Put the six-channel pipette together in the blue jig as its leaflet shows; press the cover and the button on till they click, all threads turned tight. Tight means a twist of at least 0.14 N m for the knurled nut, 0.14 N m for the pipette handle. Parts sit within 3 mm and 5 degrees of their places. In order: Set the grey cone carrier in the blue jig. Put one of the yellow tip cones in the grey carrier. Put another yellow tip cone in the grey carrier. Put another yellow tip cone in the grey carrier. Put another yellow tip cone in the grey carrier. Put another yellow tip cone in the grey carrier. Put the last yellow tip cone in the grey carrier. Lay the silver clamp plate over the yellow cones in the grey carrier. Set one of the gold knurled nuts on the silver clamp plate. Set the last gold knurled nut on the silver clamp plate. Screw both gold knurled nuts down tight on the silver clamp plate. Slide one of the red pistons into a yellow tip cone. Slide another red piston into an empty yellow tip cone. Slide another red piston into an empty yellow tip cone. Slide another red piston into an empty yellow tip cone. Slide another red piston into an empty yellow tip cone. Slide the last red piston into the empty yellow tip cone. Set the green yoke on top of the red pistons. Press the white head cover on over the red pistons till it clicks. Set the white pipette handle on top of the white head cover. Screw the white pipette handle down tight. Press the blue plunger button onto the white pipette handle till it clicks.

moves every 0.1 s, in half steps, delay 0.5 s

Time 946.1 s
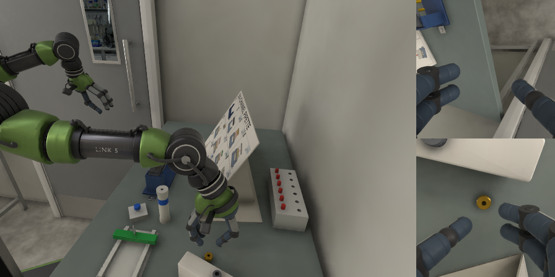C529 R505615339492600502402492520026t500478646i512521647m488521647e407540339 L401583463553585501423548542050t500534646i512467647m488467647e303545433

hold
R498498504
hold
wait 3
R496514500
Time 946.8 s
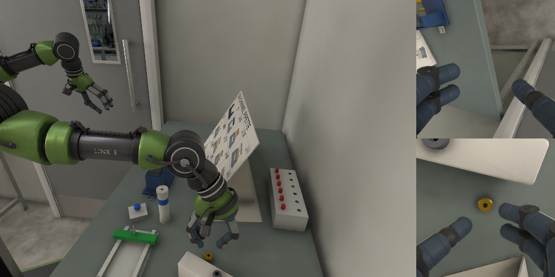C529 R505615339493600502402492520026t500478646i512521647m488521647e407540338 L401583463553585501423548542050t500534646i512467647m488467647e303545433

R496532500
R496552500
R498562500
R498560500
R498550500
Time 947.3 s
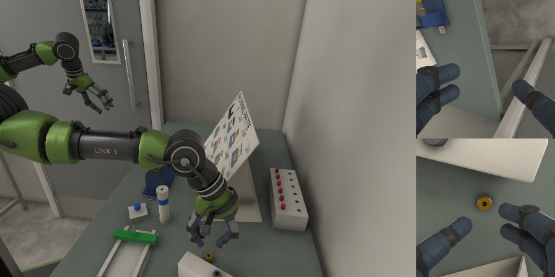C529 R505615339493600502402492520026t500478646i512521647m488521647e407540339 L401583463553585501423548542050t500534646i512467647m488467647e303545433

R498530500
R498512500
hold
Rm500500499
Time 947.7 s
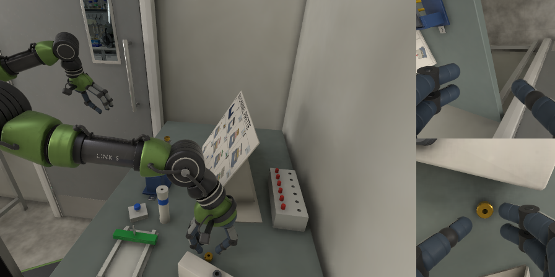C529 R504622339492600502402492520026t500478646i512521647m488521647e409539339 L401583463553585501423548542050t500534646i512467647m488467647e303545433

Rt500499500
hold
Rt500505500i500494500m500495500
R498502498
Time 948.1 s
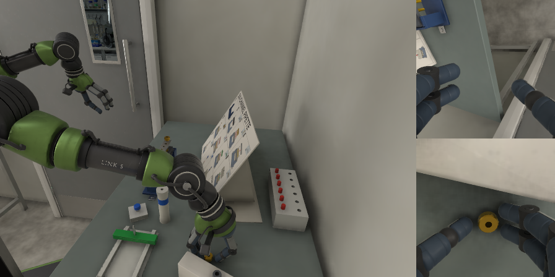C529 R505629339493600502402492520025t500479645i512521647m488521647e412538339 L401583463553585501423548542050t500534646i512467647m488467647e303545433

Ri500494499
Rt500505500i500494499m500495500
R496502500t500505500i500494500m500495500
Rt500505500i500495500m500495500
R494502500500500502500t500501500i500499500m500499500
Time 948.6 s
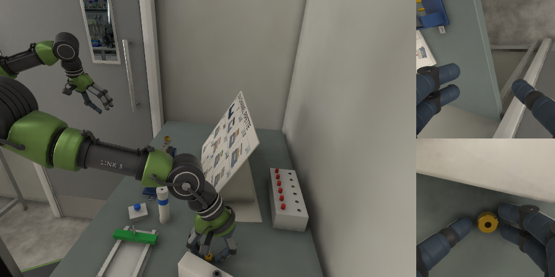C529 R504629339493600502402493520025t500478645i512520647m488521646e412538339 L401583463553585501423548542050t500534646i512467647m488467647e303545433

Rt500504498i500498498m500497498
Rt500506497i500497498m500496498
Rt500507497i500495498m500495498
R496498500
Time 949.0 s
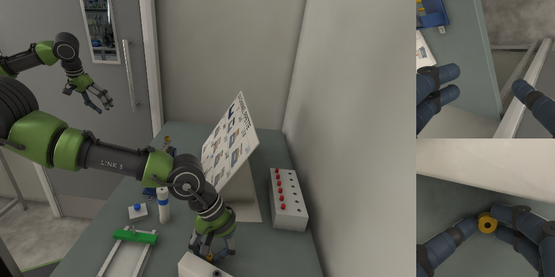C529 R505629339493600502402493520013t500484646i512513647m488515647e412538339 L401583463553585501423548542050t500534646i512467647m488467647e303545433

R494480502t500505499
R488456503
R469422512500498498500
R444396522502498498500
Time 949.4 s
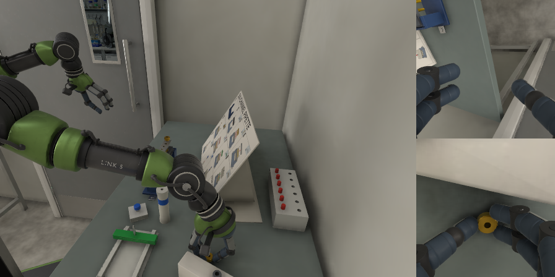C529 R504629339492600501402492520011t500485645i512513646m488514647e412538339 L401583463553585501423548542050t500534646i512467647m488467647e303545433

R419384536502494496500
R404382550504490496500
R396388568504484496500
R395398584502480498500
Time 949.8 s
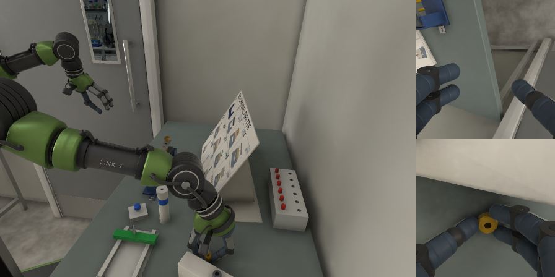C529 R504627339492600501402492520011t500485645i512512646m488514647e410539339 L401583463553585501423548542050t500534646i512467647m488467647e303545433

R401410602502474498500
R412424617500468498500
R427440634500462500500
R442454648498458502500
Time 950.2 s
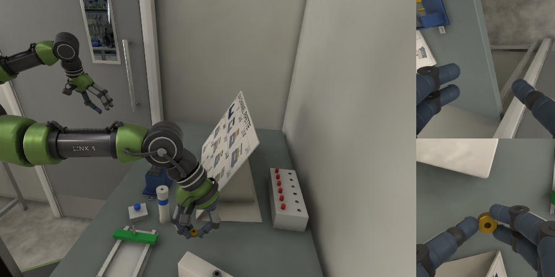C529 R493610344494600502402494517011t500485645i512512646m488514646e393545339 L401583463553585501423548542050t500534646i512467647m488467647e303545433

R461466657496456504500
R479472663496458504500
R489478662496464504500
R493480656498472504500
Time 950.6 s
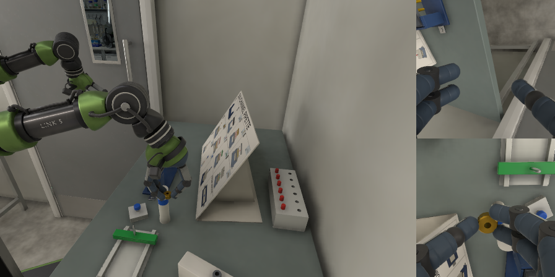C529 R477594359496600503400496504011t500485645i512512646m488514646e378548339 L401583463553585501423548542050t500534646i512467647m488467647e303545433

R493482632
R492482600500490502500
R491488559
hold
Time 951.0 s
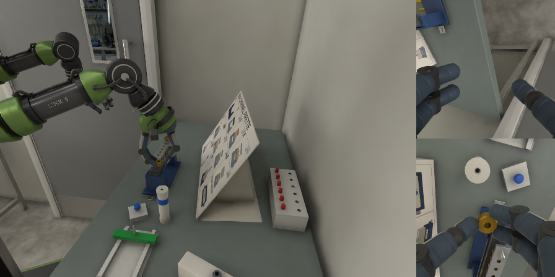C529 R470588384495600499402495481011t500485645i512512646m488514646e380547343 L401583463553585501423548542050t500534646i512467647m488467647e304545433

hold
hold
hold
hold
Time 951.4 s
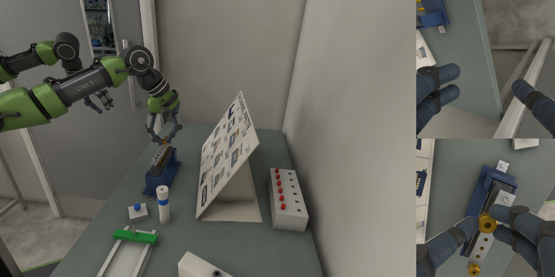C529 R469585407493600496405492469011t500485645i512512646m488514646e388545352 L401584463553585501423548542050t500534646i512467647m488467647e303545433

hold
hold
R498498496
hold
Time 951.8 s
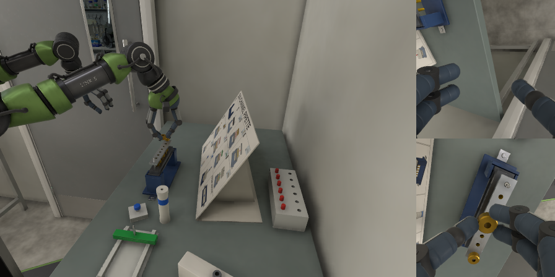C529 R468584410493600496406492468011t500485645i512512646m488514646e389544354 L401583463553585501423548542050t500534646i512467647m488467647e303545433

hold
hold
hold
B499503497
B497511488
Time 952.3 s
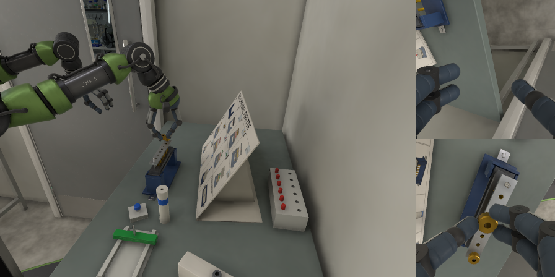C529 R468584410493600496406492468011t500485645i512512646m488514646e389544354 L401583463553585501423548542050t500534646i512467647m488467647e303545433

R498498500 B494522474
B492535459
B490545448
B489554438
B488560431
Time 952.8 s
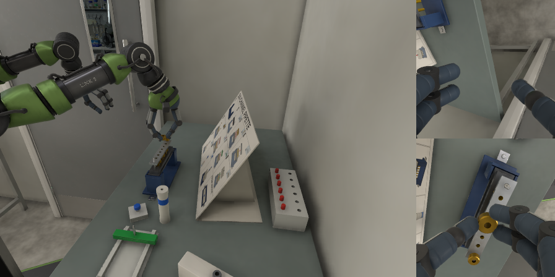C529 R468584410493600497405492468011t500485645i512512646m488514646e389544354 L401583463553585501423548542050t500534646i512467647m488467647e303545433

B487564427
B487564426
B488562428
B489558432
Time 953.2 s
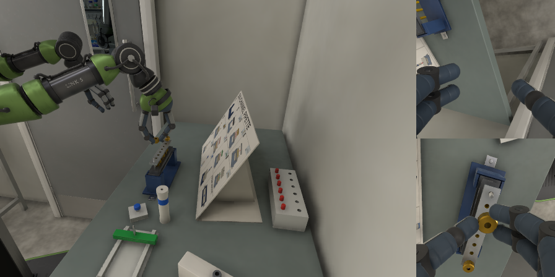C529 R462584405493600498402492480011t500485645i512512646m488514646e379544358 L402583466553585494429548551050t500534646i512467647m488467647e301545446

B490552440
B491543450
B493532463
B495519476
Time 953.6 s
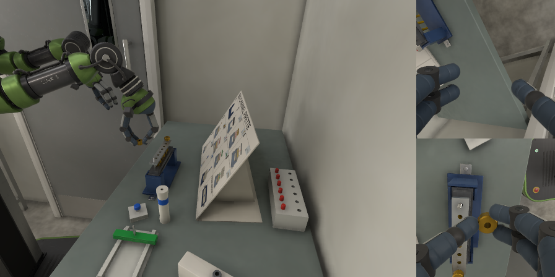C529 R451584401492600499400492501011t500485645i512512646m488514646e360544371 L405583473551585483441548565050t500534646i512467647m488467647e302545473

hold
hold
hold
hold
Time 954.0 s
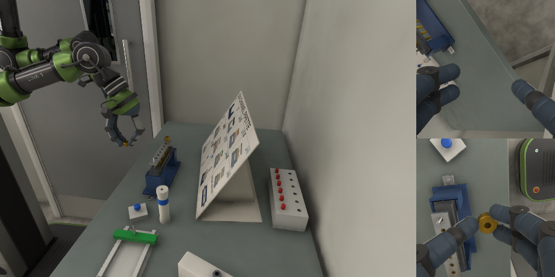C529 R442584399492600500402492517011t500485645i512512646m488514646e347544385 L408584477547585475452548573050t500534646i512467647m488467647e307545495

hold
hold
hold
hold
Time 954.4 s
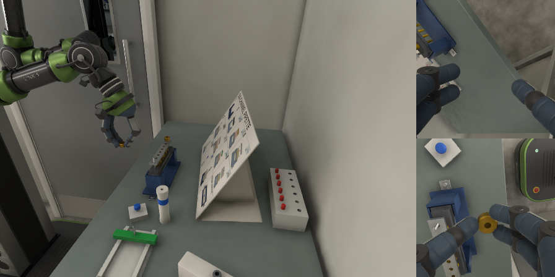C529 R440584397492600500402492519011t500485645i512512646m488514646e343544388 L409583477546585474454548575050t500534646i512467647m488467647e309545500

hold
hold
R516502501
R535508508
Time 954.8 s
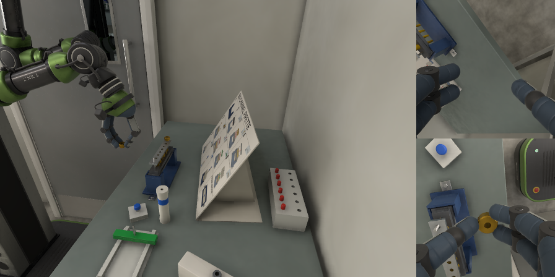C529 R440584397492600500402492519011t500485645i512512646m488514646e344544388 L408583477546585474454548575050t500534646i512467647m488467647e309545500

R565516516
R585524521
R590532521
R580538520501502497500
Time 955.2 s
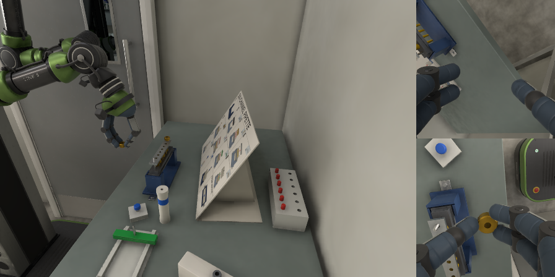C529 R440584397492600500402492519011t500485645i512512646m488514646e344544388 L409583477546585474454548575050t500534646i512467647m488467647e309545500

R554540512
R529538506
R512526501
R503512501
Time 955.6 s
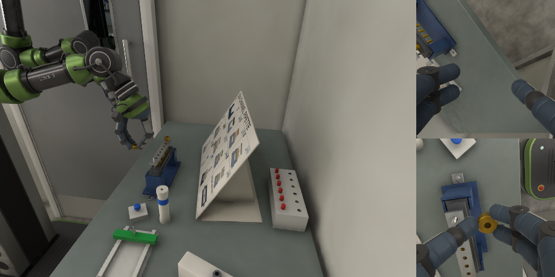C529 R451587400492600500402492519011t500485645i512512646m488514646e352542390 L408583477546585474454548575050t500534646i512467647m488467647e309545500

hold
hold
hold
R498502501
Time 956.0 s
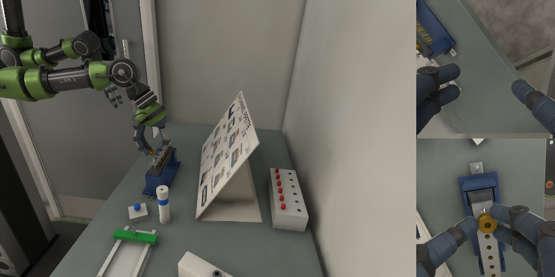C529 R461594402492600501402492520011t500485645i512512646m488514646e362537391 L409584477546585474454548575050t500534646i512467647m488467647e309545500

R499506503
R499512503
R498514501
R497518499
R497520499
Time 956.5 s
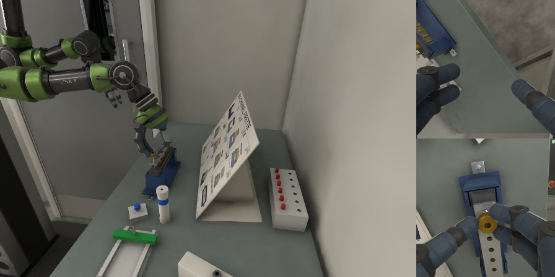C529 R461595402493600501402493520011t500485645i512512646m488514646e362537391 L408583477546585474454548575050t500534646i512467647m488467647e309545500

R497516499
hold
hold
hold
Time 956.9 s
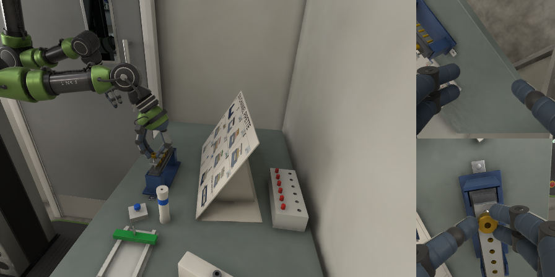C529 R461597402493600501402493520011t500485645i512512646m488514646e362536392 L408583477546585474454548575050t500534646i512467647m488467647e309545500

R497500499498512501500
R499500498498526501500
R499500498498552501500
R498500496500576500500
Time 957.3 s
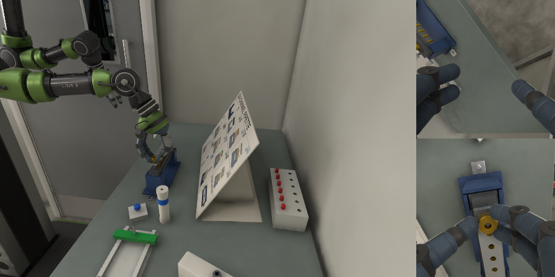C529 R461600402493600501402493520011t500485645i512512646m488514646e363536392 L408583477546585474454548575050t500534646i512467647m488467647e309545500

R498498496500602500500
R497498495500622500500
R496498495503634501500
R496498495504638500500
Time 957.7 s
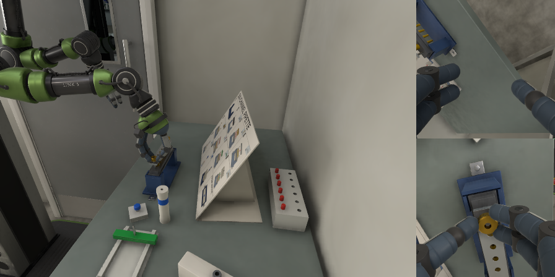C529 R461600402493600501404493528010t500485645i512512646m488514646e363536392 L408583477546585474454548575050t500534646i512467647m488467647e309545500

R494498496506640499500
R494498496506640499500
R492500497504640500500
R493498499503640501500
